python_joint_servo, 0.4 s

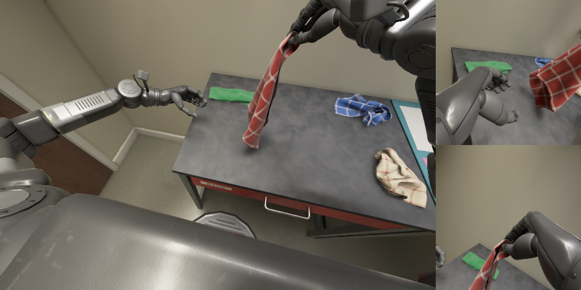R joints 69 36 -38 128 46 -76 57, 461 -46 1238, 40 49 -77, 80 22 55, 0, tips 14 38 125, 17 50 125, 4 50 127, -13 47 122, -28 49 109. L joints 46 66 -61 100 135 -31 -1, 457 182 977, -18 -86 -47, -98 21 0, 53, tips 15 -13 124, 21 -80 125, 4 -80 125, -13 -81 122, -27 -83 109. Torso joints 333. Base. Head 14 58. Camera 66 17 1410, 50 12 -86, 24 -97 0
right.servo_j([1.199, 0.620, -0.664, 2.227, 0.808, -1.326, 1.003])
right.gripper.move(0.000)
right.move_thumb(0.014, 0.038, 0.125)
right.move_index(0.017, 0.050, 0.125)
right.move_middle(0.004, 0.050, 0.127)
right.move_ring(-0.013, 0.047, 0.122)
right.move_little(-0.028, 0.049, 0.109)
left.servo_j([0.802, 1.152, -1.073, 1.743, 2.358, -0.545, -0.013])
left.gripper.move(0.053)
left.move_thumb(0.015, -0.013, 0.124)
left.move_index(0.021, -0.080, 0.125)
left.move_middle(0.004, -0.080, 0.125)
left.move_ring(-0.013, -0.081, 0.122)
left.move_little(-0.027, -0.083, 0.109)
torso.move(0.333)
base.move(0.000, 0.000, 0.000)
head.move(0.238, 1.009)

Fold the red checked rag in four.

right.move_thumb(0.018, 0.061, 0.116)
right.move_index(0.019, 0.037, 0.120)
right.move_middle(0.005, 0.041, 0.122)
right.move_ring(-0.013, 0.048, 0.122)
right.move_little(-0.028, 0.050, 0.109)
left.move_middle(0.005, -0.080, 0.126)
left.move_little(-0.028, -0.083, 0.109)
